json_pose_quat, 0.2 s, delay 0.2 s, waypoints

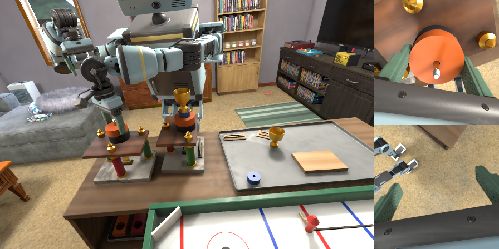R 362 -266 1140, 12 23 -97, 88 -47 0, 110. L 576 -43 985, 0 0 -100, -42 -91 0, 71. Base. Camera 1039 363 1301, -82 -25 -52, -23 97 -10
{"right": {"position": [0.362, -0.266, 1.140], "rotation": [0.066, -0.850, -0.511, -0.112], "gripper": 0.110}, "left": {"position": [0.576, -0.043, 0.985], "rotation": [0.001, -0.976, 0.216, 0.000], "gripper": 0.071}, "base": [0.000, 0.000, 0.000]}

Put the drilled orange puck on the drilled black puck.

{"right": {"position": [0.362, -0.266, 1.139], "rotation": [0.062, -0.851, -0.509, -0.113]}, "left": {"position": [0.576, -0.043, 0.981], "gripper": 0.086}}
